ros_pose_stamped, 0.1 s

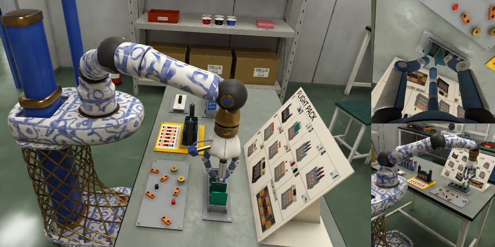R 521 -383 122, -1 1 -100, 3 100 1, 19, tips 0 -17 147, 15 9 146, -15 9 146. Base. Camera 440 -977 658, -3 85 -53, 100 6 4
pose: {position: {x: 0.5213, y: -0.3825, z: 0.1218}, orientation: {x: -0.014, y: -1.000, z: -0.004, w: 0.003}}
gripper: {position: 0.0187}
thumb: {thumb_x: 0.0000, thumb_y: -0.0172, thumb_z: 0.1468}
index: {index_x: 0.0151, index_y: 0.0087, index_z: 0.1464}
middle: {middle_x: -0.0150, middle_y: 0.0089, middle_z: 0.1464}
base: {forward: 0.0000, left: 0.0000, turn_left: 0.000}

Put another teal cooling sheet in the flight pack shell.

pose: {position: {x: 0.5254, y: -0.3933, z: 0.1092}, orientation: {x: -0.013, y: -1.000, z: 0.002, w: 0.000}}
gripper: {position: 0.0186}
thumb: {thumb_x: 0.0000, thumb_y: -0.0169, thumb_z: 0.1461}
index: {index_x: 0.0152, index_y: 0.0090, index_z: 0.1467}
middle: {middle_x: -0.0153, middle_y: 0.0095, middle_z: 0.1473}
base: {forward: 0.0001, left: 0.0001, turn_left: 0.000}
